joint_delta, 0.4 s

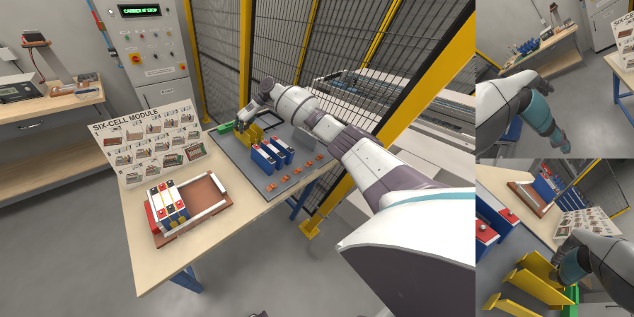R joints 72 48 -41 66 101 -82 -94, 800 -401 93, 25 9 -96, -9 99 7, 1, tips 21 45 153, 30 66 155, 6 66 155. L joints 61 120 -41 135 77 -53 57, 456 519 330, 1 0 -100, -94 -34 0, 119, tips 21 13 152, 30 -130 154, 6 -130 154. Torso joints 506. Base. Head -28 46. Camera 169 -38 617, 61 -33 -72, -47 -88 0

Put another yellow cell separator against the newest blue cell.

R500503501507501500506499t501511496i500493497m500496497 Lt500500500 B500500500
